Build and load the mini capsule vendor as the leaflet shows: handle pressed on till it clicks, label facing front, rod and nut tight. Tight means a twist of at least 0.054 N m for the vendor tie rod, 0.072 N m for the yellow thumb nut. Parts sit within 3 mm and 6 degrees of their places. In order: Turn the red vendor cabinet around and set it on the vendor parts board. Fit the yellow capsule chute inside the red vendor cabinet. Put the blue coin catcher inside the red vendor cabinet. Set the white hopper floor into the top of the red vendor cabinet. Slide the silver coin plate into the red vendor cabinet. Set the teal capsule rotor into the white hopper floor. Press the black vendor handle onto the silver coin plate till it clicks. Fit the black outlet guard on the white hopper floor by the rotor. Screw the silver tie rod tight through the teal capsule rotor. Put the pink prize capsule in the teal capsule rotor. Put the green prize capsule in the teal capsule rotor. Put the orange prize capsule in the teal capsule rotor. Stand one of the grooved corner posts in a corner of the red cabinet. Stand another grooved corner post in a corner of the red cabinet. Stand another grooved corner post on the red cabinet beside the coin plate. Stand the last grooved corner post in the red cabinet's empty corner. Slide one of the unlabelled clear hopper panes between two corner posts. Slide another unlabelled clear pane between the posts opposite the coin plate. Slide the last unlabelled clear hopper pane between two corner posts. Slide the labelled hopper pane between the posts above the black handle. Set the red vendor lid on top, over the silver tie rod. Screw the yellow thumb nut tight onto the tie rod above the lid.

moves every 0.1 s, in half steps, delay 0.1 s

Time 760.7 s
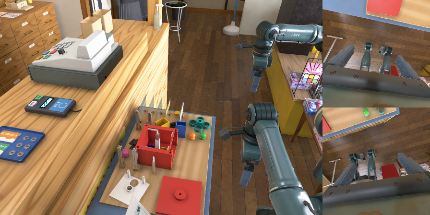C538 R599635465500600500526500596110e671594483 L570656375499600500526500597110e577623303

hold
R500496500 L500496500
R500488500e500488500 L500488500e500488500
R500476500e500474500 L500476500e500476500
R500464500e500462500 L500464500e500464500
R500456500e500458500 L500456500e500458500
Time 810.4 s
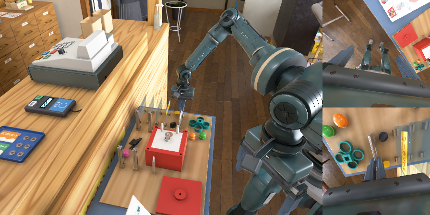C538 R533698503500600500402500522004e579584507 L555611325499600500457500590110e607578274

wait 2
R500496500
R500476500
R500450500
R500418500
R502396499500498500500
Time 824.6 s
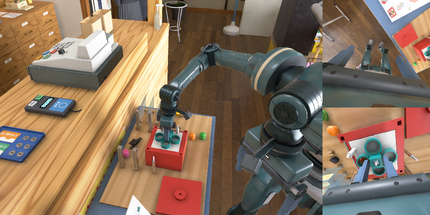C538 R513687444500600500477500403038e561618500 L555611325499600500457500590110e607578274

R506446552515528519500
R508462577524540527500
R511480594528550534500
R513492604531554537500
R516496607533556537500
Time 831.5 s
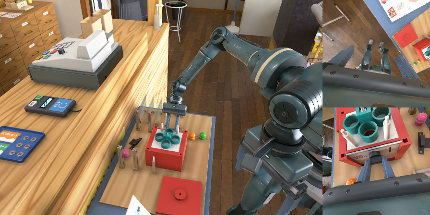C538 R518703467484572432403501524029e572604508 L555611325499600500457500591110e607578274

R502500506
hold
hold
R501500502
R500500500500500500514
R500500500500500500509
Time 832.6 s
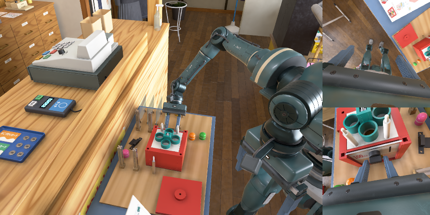C538 R519703468484571432403501524038e572604508 L555611325499600500457500590110e607578274

R505474528
R504452515501498502500
R499428504503492505500
R491418498509484510500e540466510
R480436495516468521500
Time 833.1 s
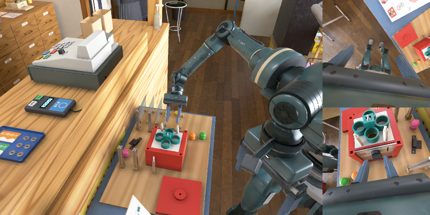C538 R519691473484572433402498520038e578598509 L555611325499600500457500590110e607578274

R471464491521456532500
R469486492523454533500
R469496492522456529489
R471502491520454530500
R468506490521450532500
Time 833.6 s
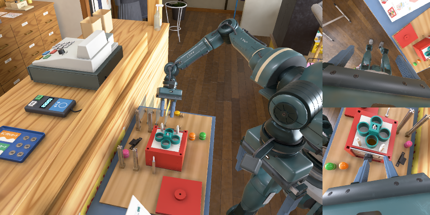C538 R512683471489580441405475484038e579596510 L555611325499600500457500590110e607578274

R464506491523446531500
R460506490525442533500
R460504490525440531500
R462504489522440527500
R467504492521444523500
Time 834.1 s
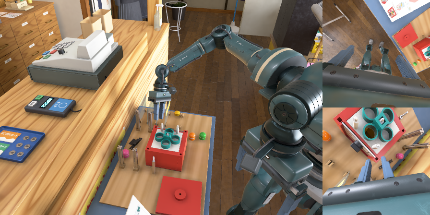C538 R502685468493589456441461430027e572602507 L555611325499600500457500590110e607578274

R469504494520450520500
R469504492519450518500
R466504490519446518500
R464504491519438518500
R462504491521434515500
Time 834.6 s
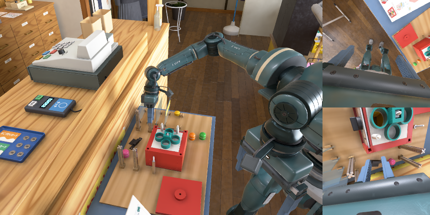C538 R493686466496595470490470405027e564608503 L555611325499600500457500590110e607578274

R462504489520434513500
R462504489520434511500
R465502493517440510500e465514470
R469502494514446507500e465508470
R471508493516446504500
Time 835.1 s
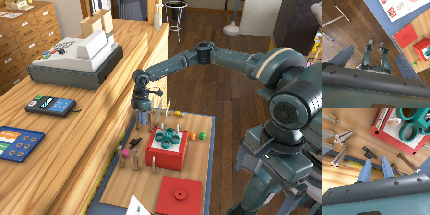C538 R484687463500599484544486411027e553615495 L555611325499600500457500591110e607578274

R469516492518442506500
R467536492516442506500
R469558492514450505500
R482576494509468502500
R493582498504486501500
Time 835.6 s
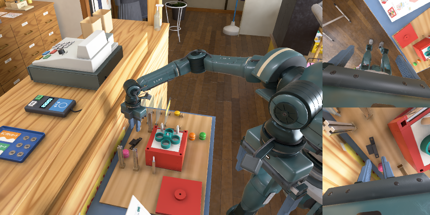C538 R476697461501600499584499445027e544620485 L555611325499600500457500590110e607578274

R498574501
R499556498
R499530498
hold
hold
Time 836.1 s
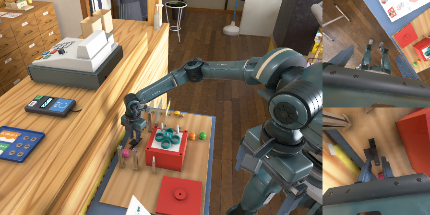C538 R475711461500600500585500448027e542627479 L555611325499600500457500591110e607578274

hold
hold
R504512507
R507526511
R506538509
R501538502
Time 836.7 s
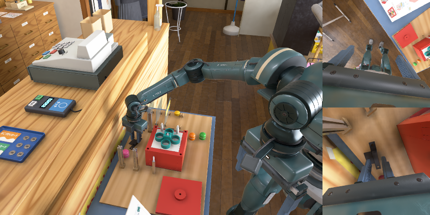C538 R476714463500600500585500448027e542628479 L555611325499600500457500591110e607578274

R499526498
R499508498500500500473
hold
hold
hold
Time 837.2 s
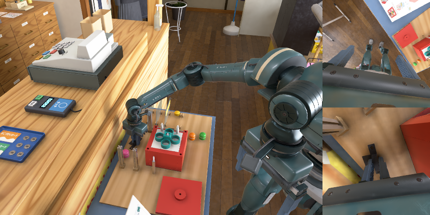C538 R477719463500600500585500448013e542630477 L555611325499600500457500590110e607578274

hold
hold
R500496500
R500476500
R500450500
R499418502
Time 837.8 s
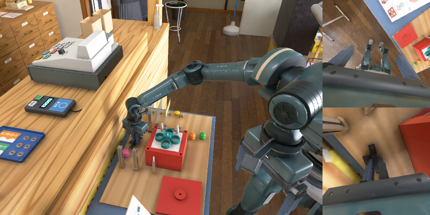C538 R477715463500600500585500448012e542629478 L555611325499600500457500590110e607578274

R501396502
R504382501500496500500
R510380499500488500500
R522398498500472500500
R532422497499458498500
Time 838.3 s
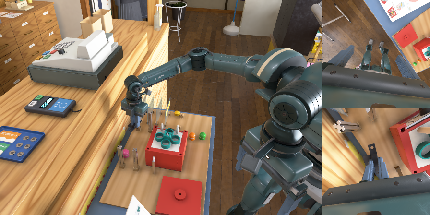C538 R478687462499600500589501453012e546618488 L555611325499600500457500590110e607578274

R534458497499454498500
R532482496500456500500
R536496495502452499500
R542496493502444499500
R546494494499438498500
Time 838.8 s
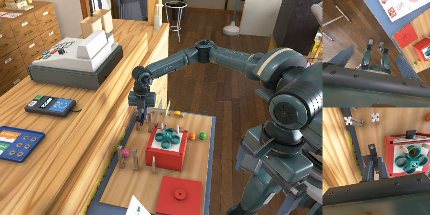C538 R487679461500600501600500495012e552613495 L555611325499600500457500590110e607578274

R546494494499438498500
R540496495500446500500
R534498495500454500500
R534496495500454500500
R540496493500446500500
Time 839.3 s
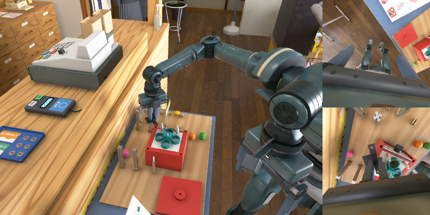C538 R498677459500600500590500544012e559610500 L555611325499600500457500590110e607578274

R546494494500438500500
R550494495501432498500
R550494493501430498500
R548496493500434500500
R542500493500444500500
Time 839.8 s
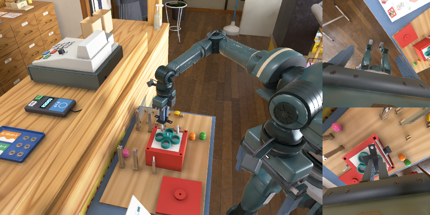C538 R510676458500600501549499587012e565606504 L555611325499600500457500590110e607578274

R532508496501456498500
R518522497499472498500
R508530500
R502522499500498500500
hold
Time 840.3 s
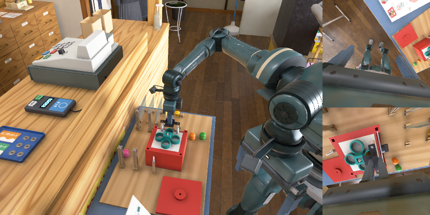C538 R516680457501600500523500597012e569604506 L555611325499600500457500590110e607578274

R500500500
hold
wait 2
R501510502
R501518502
R501520502
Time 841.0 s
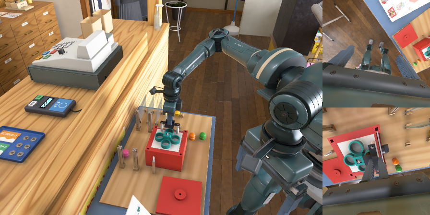C538 R516682457501600501523499597012e568604506 L555611325499600500457500590110e607578274

R500516500
R500510500
hold
hold
R500502500500500500514
R500502500500500500509
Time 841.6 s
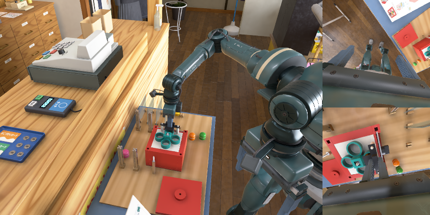C538 R516684457501600501523499597012e568605505 L555611325499600500457500590110e607578274

hold
hold
R499488498
R498468499
R493454489500506500500
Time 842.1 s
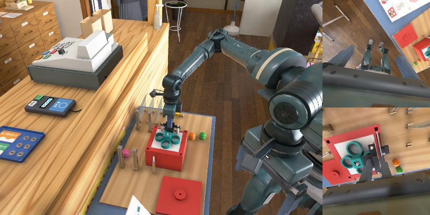C538 R516684457501600501523499597021e568605505 L555611325499600500457500590110e607578274

R489452476500516500500
R480466456500528500500
R470490436500540500500
R462512419500552500505e430534455
R456524406498560501500
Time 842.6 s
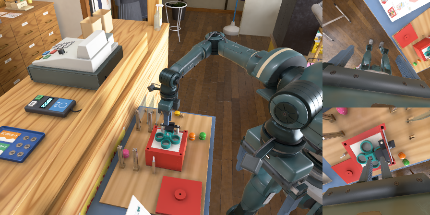C538 R512675448501600500541499591021e562608502 L556611325499600500457500590110e607578274

R453528401499562502500
R457532400500562500500
R460532411500556500500
R470530434499542502500
R481532460499526502500
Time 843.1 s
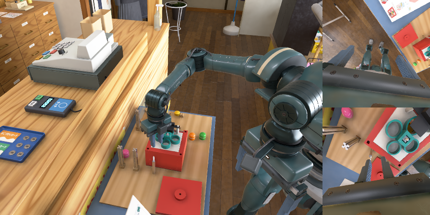C538 R500682423501600500583499556026e543619483 L555611325499600500457500590110e607578274

R491534482498512501500
R498528494500504500500
R500514500
hold
hold
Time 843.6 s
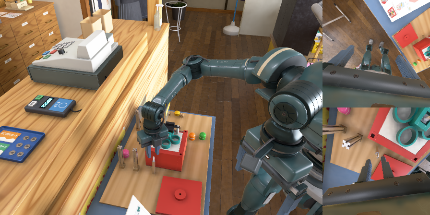C538 R498689417500600500589500545026e540623478 L555611325499600500457500591110e607578274

hold
R503518503
R507538504499500498500
R507552502
R502554499
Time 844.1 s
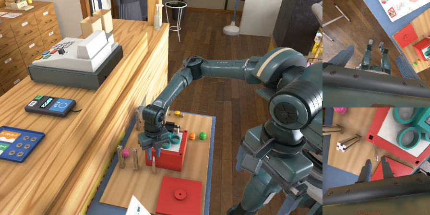C538 R499695418501600500589499546026e540624478 L555611325499600500457500590110e607578274

R499552498
R500544500
R500526500
R500510500500500500474
hold
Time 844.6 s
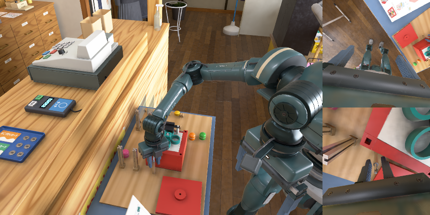C538 R499705418501600500589499546026e540628476 L555611325499600500457500590110e607578274

R500500500
hold
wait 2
R500496500
R500476500
R501450502
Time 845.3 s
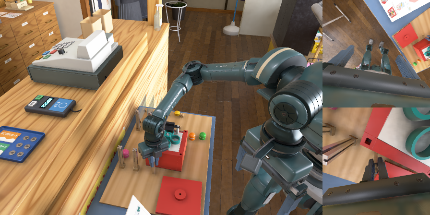C538 R499705418501600500589499546011e540628476 L555611325499600500457500590110e607578274

R501422502
R501400502500498500500
R504388507500492500500
R509390516500482500500
R517408531500462500500
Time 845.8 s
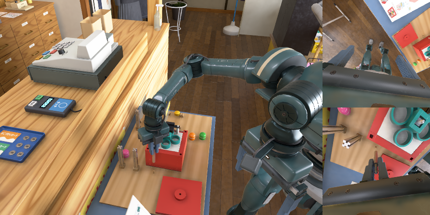C538 R499684419501600500588499548011e541621480 L555611325499600500457500590110e607578274

R524428543500442500500
R528454550502432499500
R529470552501430498500
R529480554501430498500
R529484552500430500500
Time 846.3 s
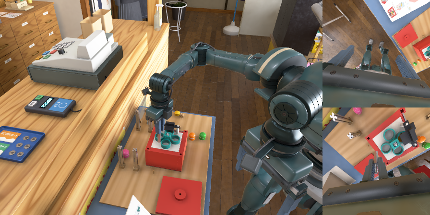C538 R505667429501600500554499584011e548613490 L555611325499600500457500591110e607578274

R526488549500432500500
R525488545500438500500
R521496538499448498500
R517506531499460498500
R509518518500476500500
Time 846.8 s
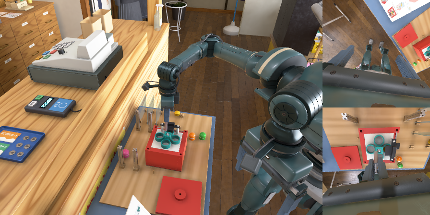C538 R512663442501600500499500600011e559608500 L555611325499600500457500590110e607578274

R503526505
R500520500
hold
R500500500500500500500
hold
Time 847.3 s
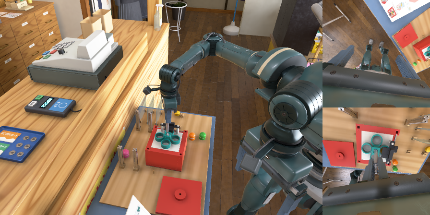C538 R513668444501600500488500599011e561607501 L555611325499600500457500590110e607578274

hold
R502510499501500498500
R501520498
R501524498
R500520500
hold
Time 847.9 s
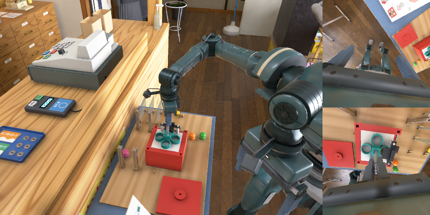C538 R514671444502600500488500599011e560608501 L555611325499600500457500590110e607578274

R498506501
hold
hold
R498504501500522500500
R498502501500548500500
R498502501500578500500
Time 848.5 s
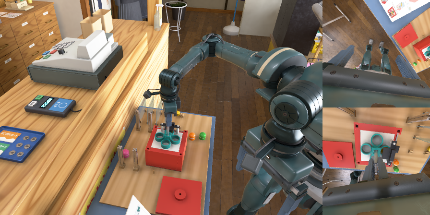C538 R514672444502600500494500600011e560608501 L556611325499600500457500591110e607578274

R498502501500598500500
R498502501500608500500
R498502501502612499500
R496502501502612499500
R496502501502610499500
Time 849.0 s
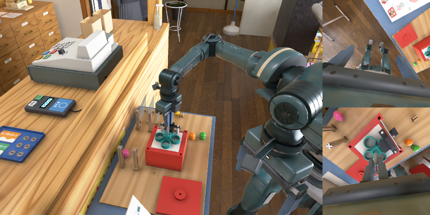C538 R513672443502600499571499570011e560609501 L556611325499600500457500590110e607578274

R496502501502608499500
R497502503502610499500
R497502503502610499500
R497502503501612498500
R499504502501610498500
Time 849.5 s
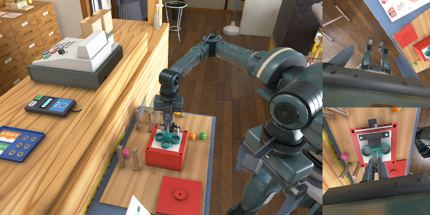C538 R513672443501600499597499478011e560609501 L556611325499600500457500590110e607578274

R499504502501608498500
R499504504501610498500
R499504504501610498500
R499504504501612498500e498494499 Le502500499
R499504504501610498500
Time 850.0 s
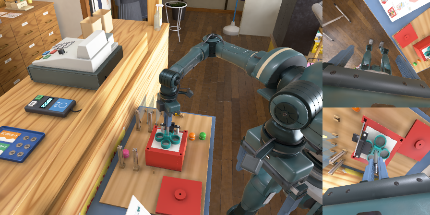C538 R513672444500600499533499406011e560609501 L556611325499600500457500590110e607578274

R501504504501610498500
R501504504501610498500
R501504504499610498500
R501504502499610498500
R501504502501610498500
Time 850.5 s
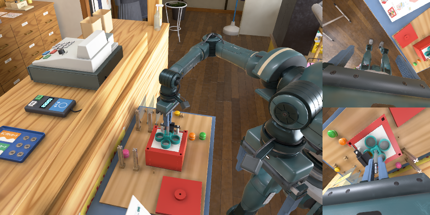C538 R513672444500600500438500421011e560608501 L556611325499600500457500590110e607578274

R502504501499608498500
R502504501500610500500
R502504501501606498500
R500504500499588498500
R500504500500564500500
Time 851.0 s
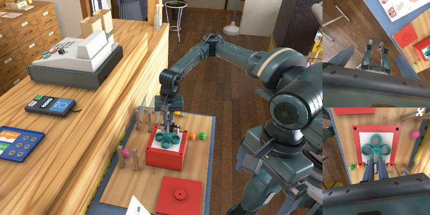C538 R513672444501600501400501508011e560608501 L556611325499600500457500590110e607578274

R500504500500536500500
R500504500500512500514
R500504500500502500509
hold
R500498500
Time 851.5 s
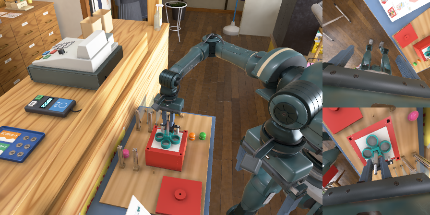C538 R513672444501600501408501538020e560609501 L555611325499600500457500591110e607578274

R500498500500496500500
R498498501500476500500
R498498501500452500500
R498500501500426500500
R500500500500404500500
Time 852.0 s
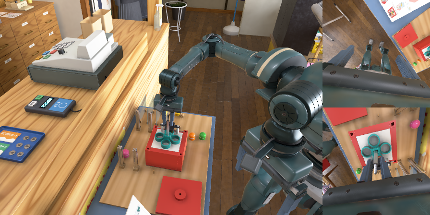C538 R513672444501600501401501515020e560609501 L555611325499600500457500590110e607578274

R500500500500394500500
R500500500500390500500
R498500501498390501500
R498500499498388501500
R498500499500390500500
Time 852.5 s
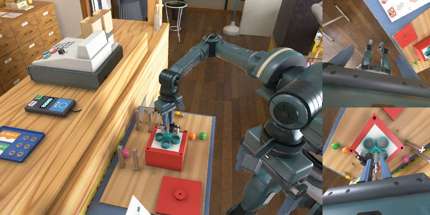C538 R513672444501600500433500426020e560609501 L555611325499600500457500591110e607578274

R499500498500392500500
R499500498500390500500
R499500498498390501500
R499500498498390501500
R500500500498390501500e499494502
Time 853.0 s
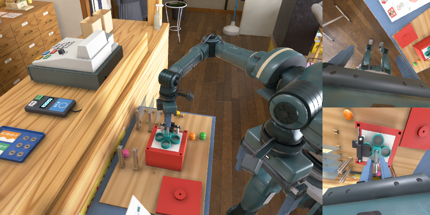C538 R513672444501600499526499403020e560609501 L555611325499600500457500590110e607578274

R502500499500390500500
R502500499500390500500
R501502498500390500500
R499500498498390501500
R502500499498390501500
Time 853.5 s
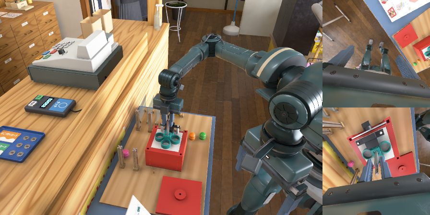C538 R513672444502600499592498461020e560609501 L555611325499600500457500590110e607578274

R502500501498388501500
R502500501500390500500
R502500501500390500500
R502500499500390500500
R500500500498390501500
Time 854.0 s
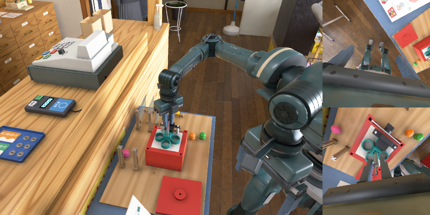C538 R513672444502600500576499565020e560609501 L555611325499600500457500590110e607578274

R500500500498392501500
R501500502500394500500
R501500502500412500500
R500500500500436500500
R500500500500464500500
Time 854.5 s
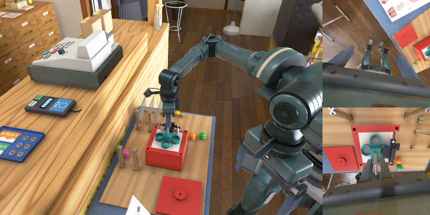C538 R513672444502600500497500600020e560609501 L555611325499600500457500590110e607578274

R500500500
hold
hold
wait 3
R500500500500500500480
hold
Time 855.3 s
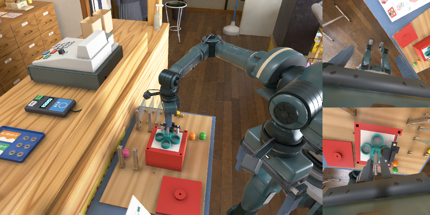C538 R513672444502600500487500599020e560609501 L555611325499600500457500590110e607578274

hold
hold
hold
hold
R500500500500512500500
R500500500500534500500
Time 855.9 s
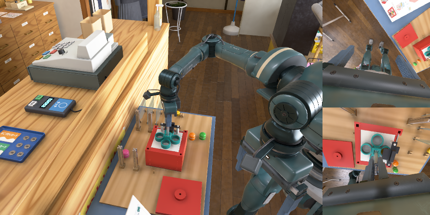C538 R513672444502600500487500599011e560609501 L555611325499600500457500590110e607578274

R500500500500562500500
R500500500500588500500
R498500501502604499500
R498500501502608499500
R498500501502610499500
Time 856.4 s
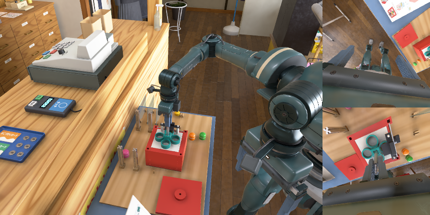C538 R513672444502600500546499589011e560609501 L555611325499600500457500590110e607578274

R498500501502610499500
R498500501502610499500
R498500501502610499500
R498500501502610499500
R498500501501610498500
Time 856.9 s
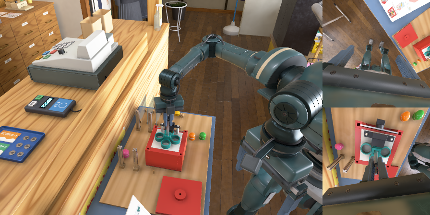C538 R513672443502600499598499519011e560609501 L555611325499600500457500591110e607578274

R497500503501610498500
R497500503501610498500
R499500502501610498500
R499500502501610498500
R499500502501610498500
